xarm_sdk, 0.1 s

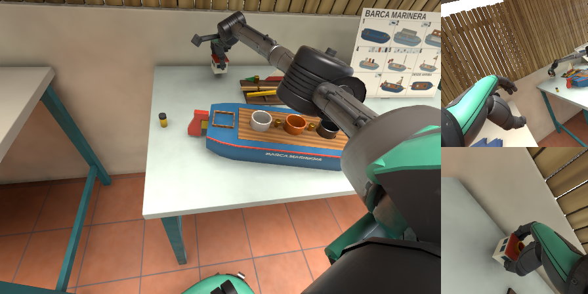R 763 -458 68, 12 -24 -96, 97 -20 17, 45, tips 15 15 124, 24 75 125, 6 74 125, -10 41 57, -22 41 52. L 367 410 344, 31 -59 -74, -65 43 -62, 61, tips 15 -9 124, 23 -84 125, 7 -84 125, -10 -40 66, -21 -39 59. Base. Head -32 43. Camera 137 -43 461, 51 -38 -77, -52 -85 8
right.set_servo_cartesian([762.6, -457.9, 67.7, 170.0, 12.2, 76.2])
right.set_gripper_position(396)
right.move_thumb(15.2, 14.8, 124.4)
right.move_index(23.8, 74.5, 124.9)
right.move_middle(5.8, 74.5, 125.0)
right.move_ring(-9.6, 41.5, 56.8)
right.move_little(-21.6, 40.9, 51.6)
left.set_servo_cartesian([366.9, 410.0, 343.8, -139.9, -14.5, -135.5])
left.set_gripper_position(537)
left.move_thumb(15.2, -8.6, 124.4)
left.move_index(23.4, -84.3, 125.5)
left.move_middle(6.7, -84.2, 125.3)
left.move_ring(-9.9, -40.3, 65.9)
left.move_little(-21.1, -38.8, 59.4)
base.move(0.0, 0.0, 0.0)
head.move(-31.6, 42.9)

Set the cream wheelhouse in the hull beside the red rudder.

right.set_servo_cartesian([747.7, -448.3, 78.3, 170.0, 12.3, 80.2])
right.set_gripper_position(265)
right.move_thumb(17.2, 44.3, 117.2)
right.move_index(22.6, 60.9, 121.9)
right.move_middle(5.3, 59.8, 120.8)
right.move_ring(-10.6, 42.4, 55.9)
right.move_little(-21.6, 41.8, 50.7)
left.set_servo_cartesian([366.8, 410.0, 343.9, -139.9, -14.4, -135.5])
left.set_gripper_position(538)
left.move_thumb(15.4, -8.2, 124.4)
left.move_index(23.3, -83.7, 125.4)
left.move_middle(6.7, -84.1, 125.3)
left.move_ring(-9.9, -40.4, 65.3)
left.move_little(-20.8, -38.8, 59.3)
base.move(0.0, 0.1, 0.0)
head.move(-31.5, 42.9)
